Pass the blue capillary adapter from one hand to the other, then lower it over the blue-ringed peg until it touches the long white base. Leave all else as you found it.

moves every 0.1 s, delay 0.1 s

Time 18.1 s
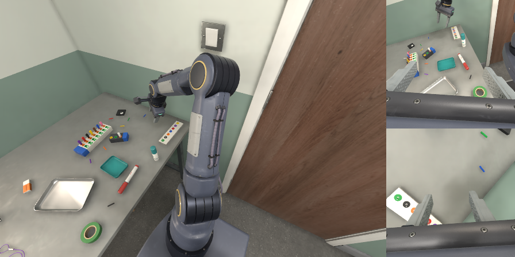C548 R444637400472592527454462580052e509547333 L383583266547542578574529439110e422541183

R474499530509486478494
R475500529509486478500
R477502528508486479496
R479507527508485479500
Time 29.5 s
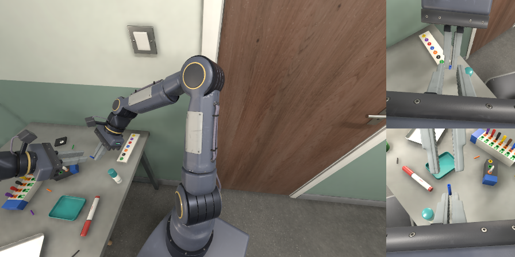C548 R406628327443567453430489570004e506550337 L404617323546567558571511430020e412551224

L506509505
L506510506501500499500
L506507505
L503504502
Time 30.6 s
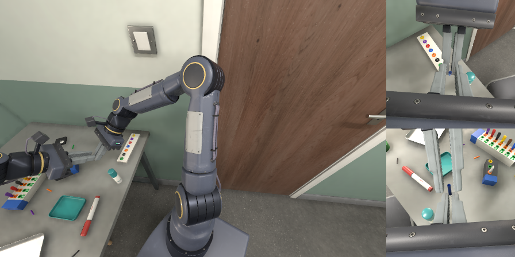C548 R406628327443567453430489570004e506550337 L407622326548566558571510430014e410553226

hold
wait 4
R500499499500500500518
hold
hold
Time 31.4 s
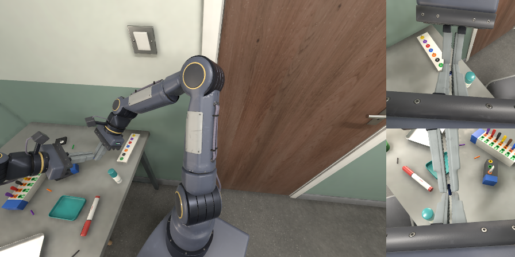C548 R406628327443567453430489570004e506550337 L407622326547566558571510430004e411553226

hold
hold
hold
R504496500500500500504 L499498498
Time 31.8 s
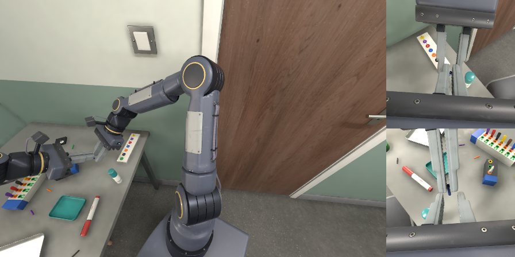C548 R406628327443567453430489570022e506550337 L407622326548566558571510430004e411553226

R509490504 L498497496
R517485508500500500507 L496493496500499500500
R528483509 L494488497499498500500
R539486506500504499509 L497491510497495501500
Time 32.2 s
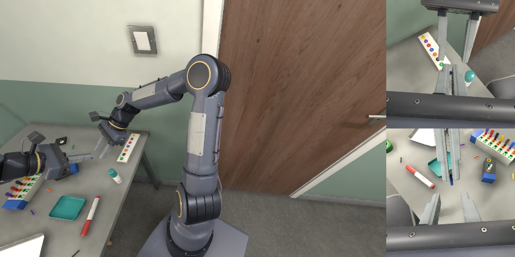C548 R414623331443567453430489570033e511546331 L405619325547566559572510431004e411553225

R548491501500511497500 L504500530495492501500
R552497498500516495509 L511513544494490501500
R552501496499517494500 L511523547494488501500
R553502495499518493509 L510533544493487501500
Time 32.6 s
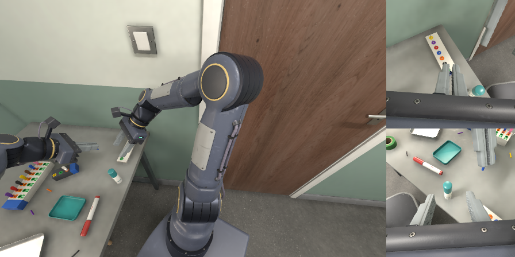C548 R435621331438571465446494584051e517536305 L407624342538572558581505441004e416557240

R554502494499519493500 L508542538493488501500
R549502494499518494500 L505543529494489501500
R542503495499515495500 L503539522495491501500
R532502496499511496500e488501470 L502530515497494501500
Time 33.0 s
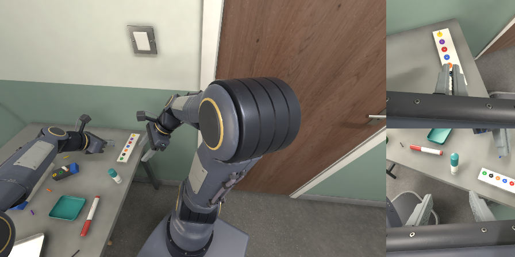C548 R456622329437576481469498595060e514533279 L410641356528578556589500454004e421568255

R523501497499507496500 L502522510
R514501497500504497500 L501512506
R507500498500502499500 L500505502
hold
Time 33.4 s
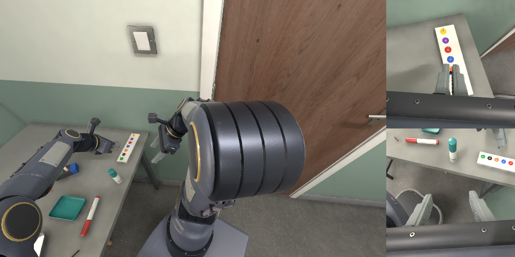C548 R463623329439578486477500597060e511534273 L410648359527579555590500457004e422573259

hold
hold
L503500503
L506501508
L509503514
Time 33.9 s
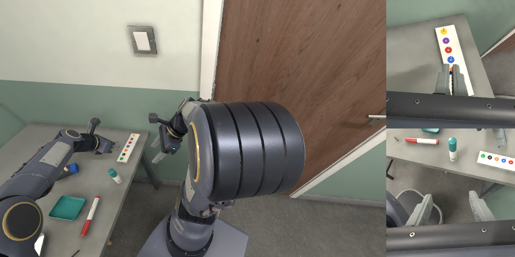C548 R463623329439578485477500597060e512534273 L411648360527579555590500457004e422574260

L510504518
L509507515500499500500
L506508510
L503506504
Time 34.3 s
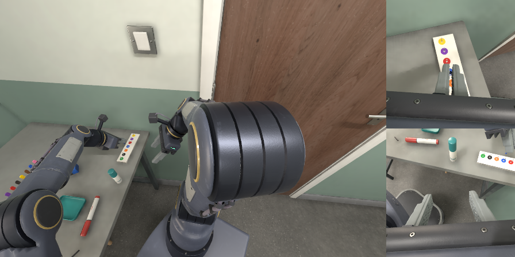C548 R463623329439578485477500597060e511534273 L415651367526579555590500457004e425580265

L501503500
L501501499
hold
hold
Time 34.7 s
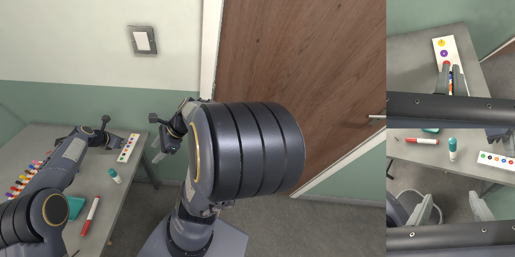C548 R463623328439578485477500597060e511534273 L415653368526579555590500457004e425581266

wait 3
L500500499
hold
L500500498
L500500498
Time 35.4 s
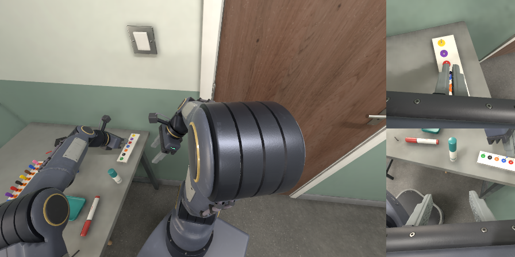C548 R463623329439578485477500597060e511534273 L415653368526579555590500457004e425581266

L500500499
L500501499
L500501499
L501501499
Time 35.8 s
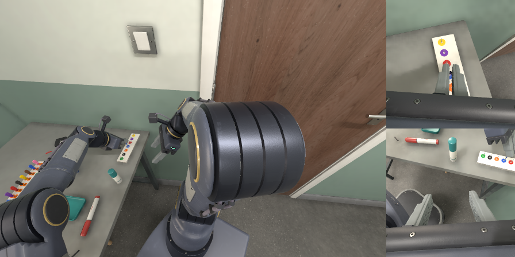C548 R463623329439578485477500597060e511534273 L415654368526579555590500457004e425582266

L501501499
L501502499
L500504499
L500505499
